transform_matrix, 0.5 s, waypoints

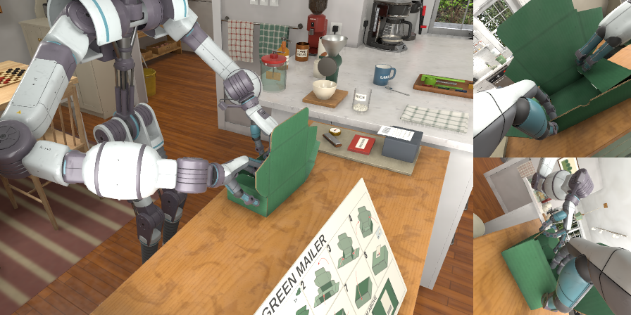R 669 -232 73, 57 34 -75, -9 93 35, 57, tips 21 20 153, 30 99 155, 6 95 154. L 593 -27 70, 2 0 -100, -100 9 -2, 50, tips 21 -49 153, 31 -66 149, 7 -173 141. Base. Camera 1046 -1024 725, -42 74 -52, 88 48 -2
right matrix: -0.816 -0.092 0.570 0.669 0.133 0.931 0.340 -0.232 -0.562 0.353 -0.748 0.073; gripper: 0.057; thumb: 0.021 0.020 0.153; index: 0.030 0.099 0.155; middle: 0.006 0.095 0.154
left matrix: -0.088 -0.996 0.016 0.593 -0.996 0.088 0.000 -0.027 -0.002 -0.016 -1.000 0.070; gripper: 0.050; thumb: 0.021 -0.049 0.153; index: 0.031 -0.066 0.149; middle: 0.007 -0.173 0.141
base: 0.000 0.000 0.000

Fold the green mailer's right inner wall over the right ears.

right matrix: -0.730 -0.072 0.680 0.669 0.121 0.965 0.232 -0.237 -0.673 0.252 -0.696 0.063; gripper: 0.044; thumb: 0.021 0.027 0.153; index: 0.030 0.097 0.155; middle: 0.006 0.084 0.154
left matrix: -0.087 -0.996 -0.020 0.594 -0.996 0.087 0.001 -0.026 0.001 0.020 -1.000 0.063; gripper: 0.035; thumb: 0.022 -0.063 0.148; index: 0.029 -0.055 0.143; middle: 0.006 -0.166 0.145
